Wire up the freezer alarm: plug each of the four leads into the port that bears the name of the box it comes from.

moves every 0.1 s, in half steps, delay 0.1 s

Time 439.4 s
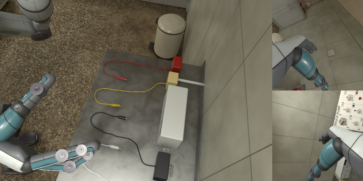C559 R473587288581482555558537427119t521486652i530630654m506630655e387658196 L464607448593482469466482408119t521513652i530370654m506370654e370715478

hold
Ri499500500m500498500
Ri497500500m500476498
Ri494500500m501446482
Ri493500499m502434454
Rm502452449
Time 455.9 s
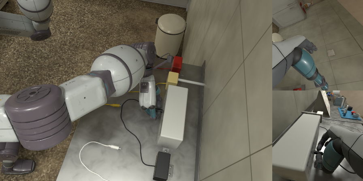C559 R531697344543589486470500405005t521539633i528575636m509555580e452609297 L464607448593482469466482408119t521513652i530370654m506370654e369715477

Rt502499500m500500508
Rt501503500m500501506
hold
hold
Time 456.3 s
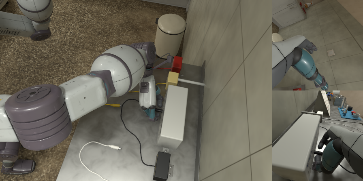C559 R531697344543589486470500405013t524534633i526582635m509554591e452609297 L463607448593482469466482408119t521513652i530370654m506370654e369715477

R492486499500502500500
R481470499
R463460503500500500500
R443462509500496500500
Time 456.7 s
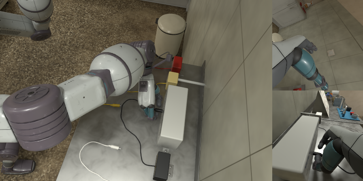C559 R530694344543589485469500405012t524536633i526582635m509555592e452607296 L464608448593482469466482408119t521513652i530370654m506370654e369715477

R421474513500494500500
R402488517500492500500
R393502518500490500500
R391508519499490502500e493482485
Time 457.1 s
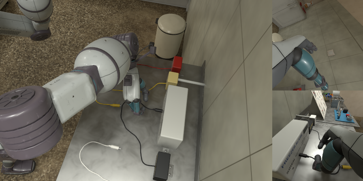C559 R513688346545588488473500404012t524536633i526582635m509555592e449600289 L463607448593482469466482408119t521513652i530370654m506370654e369715477

R391516518499492502500e495488490
R395522519499492502500e498494499
R406528517501494503500e501502503
R418528515501496503500e503506510
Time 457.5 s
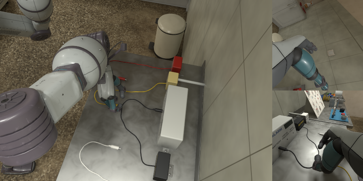C559 R490691350546588491480500402012t524536633i526582635m509555592e448597287 L463607448593482469466482408119t521513652i530370654m506370654e369715477

R436522513499496502500e503504510
R453518511499496502500e499492519
R475510506e497484514
hold
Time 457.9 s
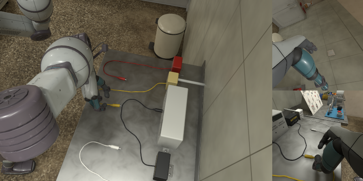C559 R476696353547588492484500401012t524536633i526582635m509555592e448597289 L464608448593482469466482408119t521513652i530370654m506370654e369715477

hold
hold
hold
hold
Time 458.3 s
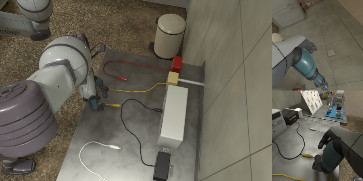C559 R475696353546588493484500401012t524536633i526582635m509555592e448596290 L464607448593482469466482408119t521513652i530370654m506370654e369715477

R511506500
R524512498
R535518498
R541522498
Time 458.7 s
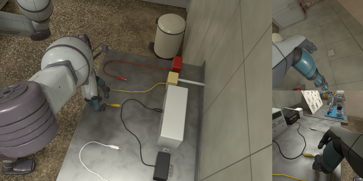C559 R477697353546589492483500401012t524536633i526582635m509555592e449597290 L463607448593482469466482408119t521513652i530370654m506370654e369715477

R537526499501502498500
R528530500
R515530499
R505522498
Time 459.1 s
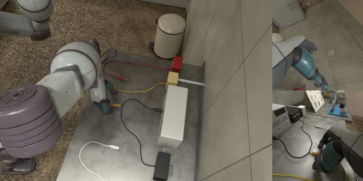C559 R485703353546588492482500402012t524536633i526582635m509555592e450601291 L464607448593482469466482408119t521513652i530370654m506370654e369715477

R500512500
hold
hold
Rt500499500
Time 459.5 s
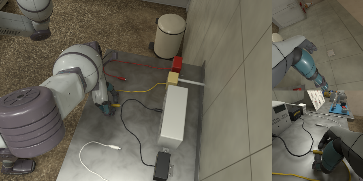C559 R486705353546588492483501402012t524536633i526582635m509555592e450603292 L463607448593482469466482408119t521513652i530370654m506370654e369715477

Ri500498500
Rt500503500i501495500
R503502499
Ri500495500
Rt499502500i500495500
Rt499502501i500495500
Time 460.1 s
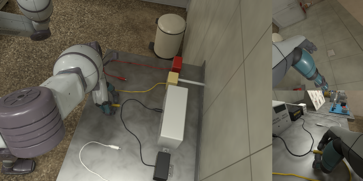C559 R486705353546588492483500402007t525539633i527577635m509555592e450603292 L463607448593482469466482408119t521513652i530370654m506370654e369715477

Rt499502501i500495500
Rt500503500i501495500
Rt500504500i501495500
Rt499500500i500499500
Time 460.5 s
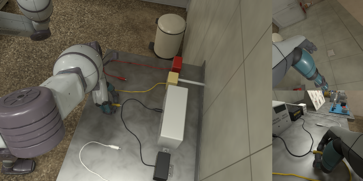C559 R486705353546588492483501402001t525541633i527570636m509555592e450603292 L463607448593482469466482408119t521513652i530370654m506370654e369715477

Rt499502499i500498498
Rt500504498i501496497m500500496
R498502499t500506497i501494496
R487494501i501495497m500500496
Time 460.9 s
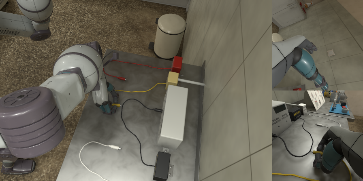C559 R486705353546588492483500402000t525542633i527569635m509555592e450603292 L463607448593482469466482408119t521513652i530370654m506370654e369715477

R477480500t500507498i501494498m500500496
R484456498t500504499i500496499m500500496
R500438494t500502500i500498500m500500496e487458484
R531448479506506500500m500500496e486466463
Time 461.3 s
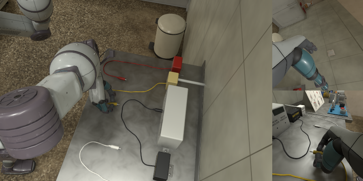C559 R483701353546588492483501401000t524542633i527569635m509555586e450600290 L464607448593482469466482408119t521513652i530370654m506370654e369715477

R561468463513510500500e490490447
R576488451515512501500t501503498i501497498m500500498e492506440
R578498450515510499500t501504498i501496498m500500498e492508446
R577502452515510499500t501505498m500501498
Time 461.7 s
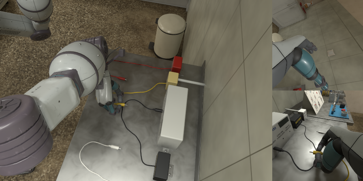C559 R494693346546589496477507403000t524542633i527569635m509555582e447597281 L463607448593482469466482408119t521513652i530370654m506370654e369715477

R576502455513510499500i501495498m500501498
R571508464511508498500t501506497i501495497
R565516473507504498500t501507497i501494497m500500499
R550516484
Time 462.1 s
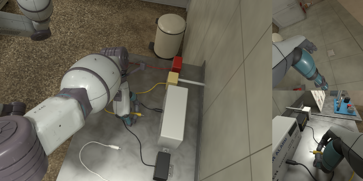C559 R510694337546589501470517406000t524542633i528569635m509556580e446600272 L463607448593482469466482408119t521513652i530370654m506370654e369715478

R533514491i501493497
R516508497
Rt501505498i501495498m500500499
Rt500504499i500497499m499500500
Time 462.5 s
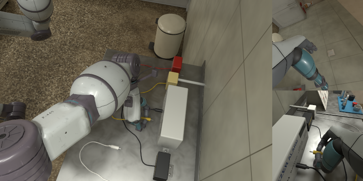C559 R518697334546589502469518406000t525542633i528568635m509556579e447604272 L464607448593482469466482408119t521513652i530370654m506370654e370715477

Rm500500501
R502500501m500500502
R507500498t501504498
R513498494
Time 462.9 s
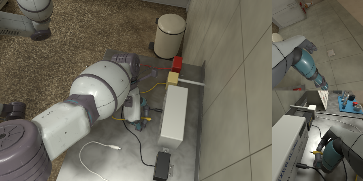C559 R518697334546589502470518406000t524542633i527569636m509556580e447604272 L464607448593482469466482408119t521513652i530370654m506370654e369715477

R518498492
R517500494
R515500495
R515500495m500499501
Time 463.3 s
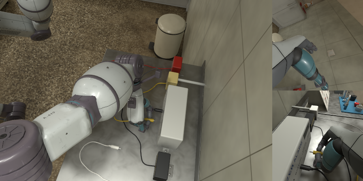C559 R521697333546589502470518406000t524542633i527569636m509556580e447604273 L464607448593482469466482408119t521513652i530370654m506370654e369715477

R512500496e500498504
R511500498e500498504
R511498498e500498504
R510498497
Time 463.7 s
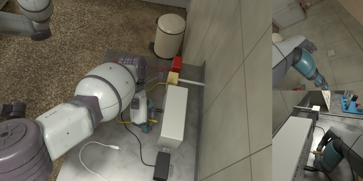C559 R524697332546589502470518406000t524542633i527569636m509555581e448604273 L464607448593482469466482408119t521513652i530370654m506370654e370715477

R505500498
hold
hold
R502502501t501506498i501495497
